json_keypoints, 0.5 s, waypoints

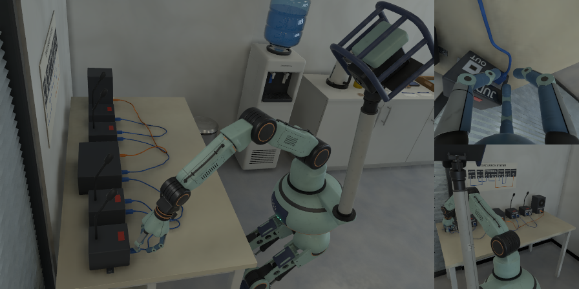R 659 170 807, 37 -1 -93, -9 99 -4, 27, tips 0 -21 147, 19 11 146, -19 11 146. Base. Camera 833 1036 1821, -34 -77 -54, -94 31 14
{"arm": {"points": [615.1, 170.5, 918.8, 661.6, 146.2, 808.3, 657.3, 193.1, 806.3], "thumb": [0.0, -20.9, 146.6], "index": [18.9, 11.1, 146.5], "middle": [-18.9, 11.0, 146.4]}, "base": [0.0, 0.0, 0.000]}

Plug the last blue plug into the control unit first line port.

{"arm": {"points": [624.2, 174.3, 908.8, 670.3, 163.2, 798.1, 668.6, 183.1, 797.2], "thumb": [0.0, -13.0, 143.3], "index": [8.4, 5.2, 142.1], "middle": [-9.3, 5.5, 142.1]}, "base": [0.1, 0.0, 0.000]}
